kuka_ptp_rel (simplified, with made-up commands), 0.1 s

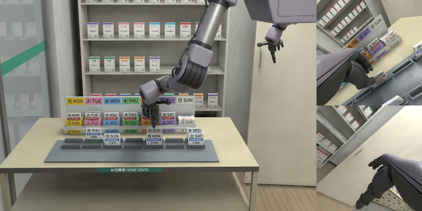R joints 65 13 7 124 25 -123, 768 -443 308, 25 -39 -89, 82 -40 41, 96, tips 15 -12 123, 26 105 124, 5 106 125, -16 106 122, -40 102 103. L joints -15 25 89 48 -34 -33, 385 386 101, 11 -3 -99, -94 31 -11, 19, tips 15 -30 124, 22 -64 125, 5 -64 125, -11 -40 66, -27 -38 59. Torso joints 805. Base. Camera -1211 823 700, 92 -26 -30, -27 -96 0

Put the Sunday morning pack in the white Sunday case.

R: PTP_REL {A1 -0.03, A2 0.01, A3 0.07, A4 0.07, A5 0.01, A6 -0.07}
L: PTP_REL {A1 0.05, A2 -0.04, A3 -0.11, A4 0.05, A5 0.03, A6 -0.11}
L: GRIP(18.1)
L: SET_thumb({thumb_x 0.0, thumb_y -1.6, thumb_z 0.0})
